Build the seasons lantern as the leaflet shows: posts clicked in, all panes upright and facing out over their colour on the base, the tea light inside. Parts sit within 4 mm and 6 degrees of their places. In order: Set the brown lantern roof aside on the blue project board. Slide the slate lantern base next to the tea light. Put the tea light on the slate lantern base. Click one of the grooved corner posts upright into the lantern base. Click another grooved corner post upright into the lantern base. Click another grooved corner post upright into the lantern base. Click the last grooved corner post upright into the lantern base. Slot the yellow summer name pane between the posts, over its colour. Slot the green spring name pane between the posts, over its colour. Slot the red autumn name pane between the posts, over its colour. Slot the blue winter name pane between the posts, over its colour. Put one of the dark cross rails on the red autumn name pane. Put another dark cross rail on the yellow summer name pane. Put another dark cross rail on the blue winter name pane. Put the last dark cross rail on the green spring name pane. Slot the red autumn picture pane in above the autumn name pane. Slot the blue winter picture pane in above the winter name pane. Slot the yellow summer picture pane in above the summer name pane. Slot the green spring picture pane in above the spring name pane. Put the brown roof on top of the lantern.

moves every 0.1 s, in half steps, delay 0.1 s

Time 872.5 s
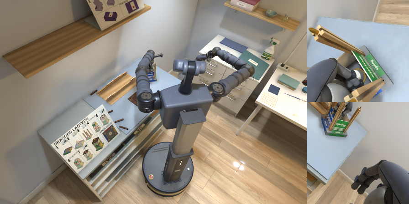C553 R612794579500600500416501554024t515527625i523567625m506566625r490540566l478539560e674733501 L507825585509590457518456412000t515462625i524447625m508446626r490457555l478459550e488752508

hold
hold
hold
R500492500 L498500496t500487496i499503499m498507497
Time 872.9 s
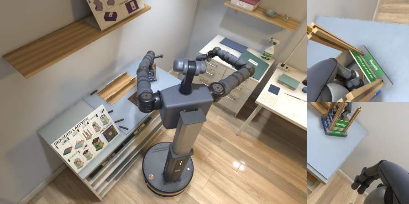C553 R612794579500600500416500554024t515527625i523567625m506566625r490540566l478539560e674733501 L507826585509590457518456412000t515462625i524447625m508446626r490457555l478459550e489753508

R500484500 L498498496t500496499i500501500m499502499
R500472498 Lt500501500i500499500m500499500
R498466498 L498496496t500502500i500498500m501498500
R498470498 L498488498t500503500i500497500m501497500
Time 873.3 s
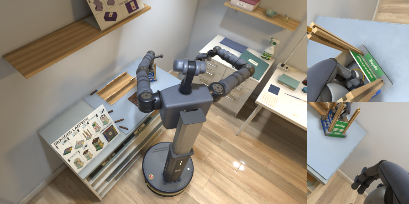C553 R612791579500600500416500554024t515527625i523567625m506566625r490540566l478539560e674733501 L507826585509590457518456412002t515463626i524446625m507446626r490457555l478459550e489753508

R500480498 L498476498t500505500i500496500m501496500
L498454500t500510499i501488499m500489499r500501504l501501504
R500496500 L498432500i500489500m499490500l500501503
L498406502t500505499i500494500m499494500r500502507l501502505
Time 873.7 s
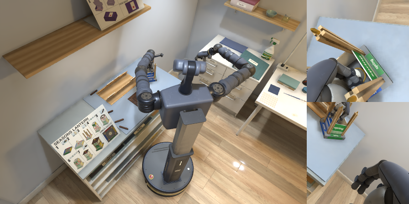C553 R612786578500600500416500554024t515527625i523567625m506566625r490540566l478539560e674732500 L507822585509590457518456412014t515469625i524439625m508439626r490458556l478459551e486751508

L500388500m499499500r500501503l500501503
L500374500r500500502e482430502
L500370500r500500502l501500502e494428499
L500376500l501500502e506434499
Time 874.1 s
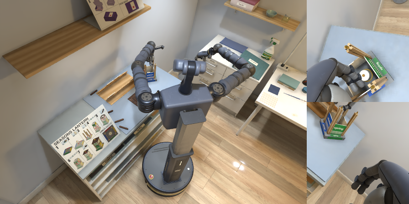C553 R612786579500600500416500554024t515527625i523567625m506566625r490540566l478539560e674732500 L507799585509590457519456412025t515473624i524433625m507433625r490459562l478461556e480738508

L500392500r500500502e512446497
L500422500r500500502l500500502
L500450500
L498476500
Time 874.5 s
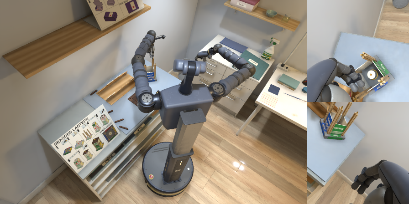C553 R612786578500600500416500554024t515527625i523567625m506566625r490540566l478539560e674732500 L507776585509590457519456412025t515473624i524433625m507433625r490459564l478461558e482727508

Lr500500501
hold
hold
hold
hold
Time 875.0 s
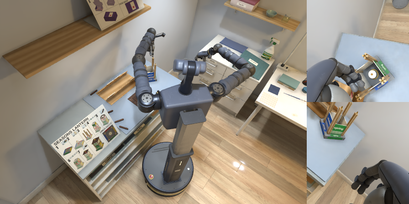C553 R612786578500600500416500554024t515527625i523567625m506566625r490540566l478539560e674732500 L506773585509590457519456412025t515473624i524433625m507433625r490459566l478461559e482725508

L502502498
hold
hold
L500500500
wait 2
B500500504
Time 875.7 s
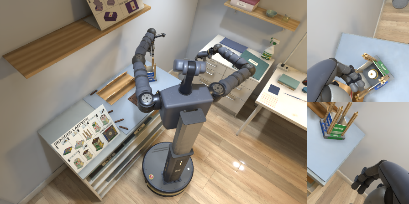C553 R612786578500600500416500554024t515527625i523567625m506566625r490540566l478539560e674732500 L507773585509590457519456412025t515473624i524433625m507433625r490459566l478461559e482725508

B500500511
B500500520
R496500500 B500500528
L494500498 B500500536
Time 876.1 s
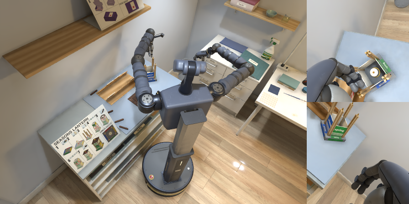C553 R609786580500600500415500552024t515527625i523567625m506566625r490540566l478539560e672732504 L504773584510590457520456413025t515473624i524433625m507433625r490459566l478461559e480725506

B500500544
R496498500 B500500550
B500500556
L498500500 B500500562
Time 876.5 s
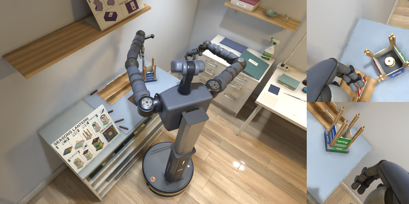C553 R587786585500600500409500540024t515527625i523567625m506566625r490540566l478539560e661732518 L482773576515590459532456416025t515473624i524433625m507433625r490459566l478461559e470725496

L498500500500498500500 B500500568
L498500498 B500500572
B500500576
R499500498 B500500579
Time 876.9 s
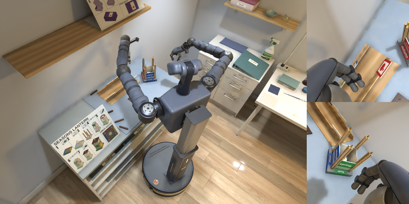C553 R555786588500600500402500522024t515527625i523567625m506566625r490540566l478539560e640732536 L454774558524590463548456424025t515473624i524433625m507433625r490459566l478461559e457725477

L499500497 B500500582
B500500584
B500500585
R498498499 B500500585
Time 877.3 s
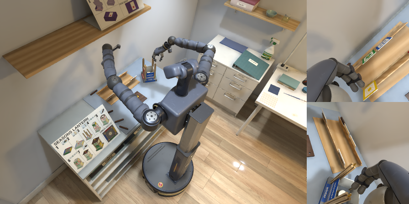C553 R515786583500600500400500498024t515527625i523567625m506566625r490540566l478539560e610732553 L424774529532590469565456438025t515473624i524433625m507433625r490459566l478461559e447725452

B500500584
L501498498 B500500582
B500500580
B500500577
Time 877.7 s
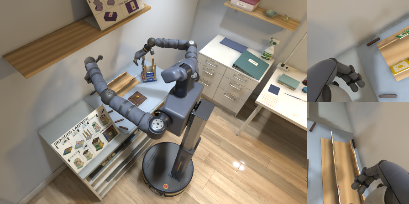C553 R476786567501600500404501473024t515527625i523567625m506566625r490540566l478539560e576732563 L402774493539590478578456456025t515473624i524433625m507433625r490459566l478461559e443725423

B500500573
R503500500 B500500568
B500500563
L501498502 B500500557
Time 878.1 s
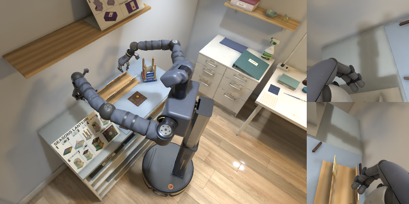C553 R447786546501600500412501453024t515527625i523567625m506566625r490540566l478539560e545732563 L390774458542590487586456474025t515473624i524433625m507433625r490459566l478461559e446725399

B500500551
L502500503 B500500544
R503498501 B500500536
B500500528
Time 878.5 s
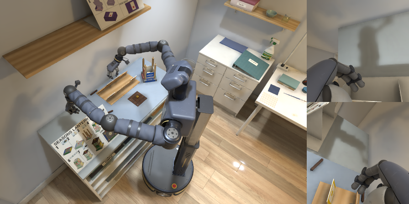C553 R430786530501600500419501441024t515527625i523567625m506566625r490540566l478539560e524732560 L387773434544590493589456487025t515473624i524433625m507433625r490459566l478461559e451725382

R502500504 B500500520
R502500504 B500500513
R503500503 L501500504500502500500
hold
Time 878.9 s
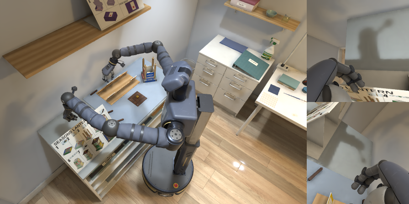C553 R422786519500600500424501434024t515527625i523567625m506566625r490540566l478539560e515732558 L387774420544590497590456494025t515473624i524433625m507433625r490459566l478461559e454725375

hold
L500498500
hold
hold
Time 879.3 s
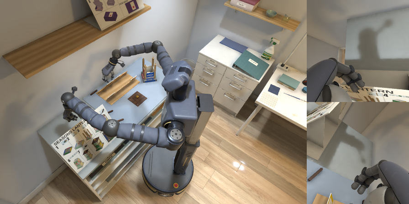C553 R423786520500600500425500434024t515527625i523567625m506566625r490540566l478539560e515732558 L387774421544590497589456493025t515473624i524433625m507433625r490459566l478461559e454725375

L501500497
R500508494500492500500t500497500i500503501m500503500 L505500485501500502500
R499522486500484500500 L509500469500500506500
R498540473500470500500i500502500 L517500440500500511500
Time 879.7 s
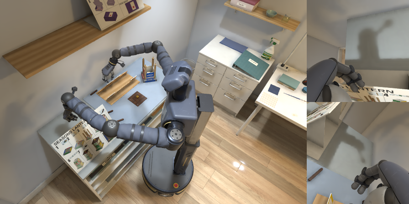C553 R423787519500600500426500433026t515527625i523568625m506567625r490540566l478539560e515732558 L387774420544590497590456493025t515473624i524433625m507433625r490459566l478461559e454725373

R497558460500456500500 L527500414501500514500
R498570451500446500500 L537500396502500516500
R497578449500442500500 L540502388503500518500e542492355
R497582449500440500500 L542502387503500518500
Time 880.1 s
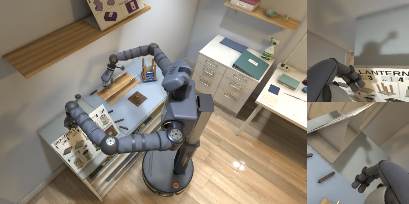C553 R422798512500600500449500414030t515524625i523569625m506569625r490540566l478539560e507737554 L392774403534594497594466493025t515473624i524433625m507433625r490459566l478461559e456724347

R497582449500438500500e431538454 L542502387503500518500
R497582449500438500500e432540447 L540502388501500519500
R497580449500438500500e431544439 L539502386500502517500
R497580449498438501500e434548431 L539502386500502517500
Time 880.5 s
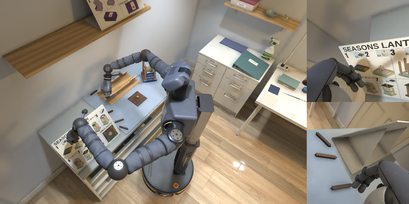C553 R421816501501600500492500400030t515524625i523570625m506569625r490540566l478539560e492745545 L400774379520598499598480493025t515473624i524433625m507433625r490459566l478461559e470725319

R496582450501440502500e437548421 L540502388501500519500
R497576454501444502500e445548419 L537500396503500518500
R497566460500450500500e453542418 L533502408501500514500
R497548471500464500500 L525502432500500511500
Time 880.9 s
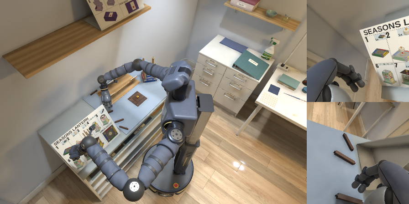C553 R421831492500600500530500405030t515524625i523570625m506569625r490540566l478539560e479756529 L407775358507600499599493493025t515473624i524433625m507433625r490459566l478461559e489729300

R497530482501478502500 L516500457500500506500
R500514494501490502500 L506500483
hold
hold
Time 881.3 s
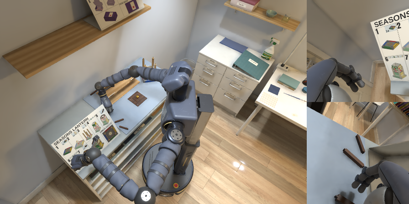C553 R420840486500600500552500415030t515524625i523570625m506569625r490540566l478539560e474761519 L411775345500600500600500492025t515473624i524433625m507433625r490459566l478461559e499731294

L500500500
R500500500
hold
hold
